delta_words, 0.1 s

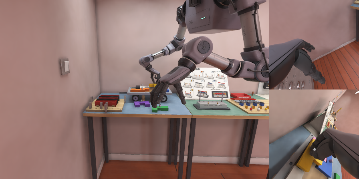R 188 288 1405, 4 100 -5, 100 -3 8, 4, tips 16 37 124, 21 55 125, 5 57 125, -12 43 56, -28 40 51. L 127 193 565, 3 100 -9, 99 -2 12, 96, tips 15 12 123, 26 -105 124, 5 -106 125, -16 -106 122, -40 -102 103. Base. Camera 415, 0 24 97, 100 0 0

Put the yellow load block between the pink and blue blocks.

R down 10 close 4t501520492i499490496m500488494r500499501l500500500 L right 0 B500500500
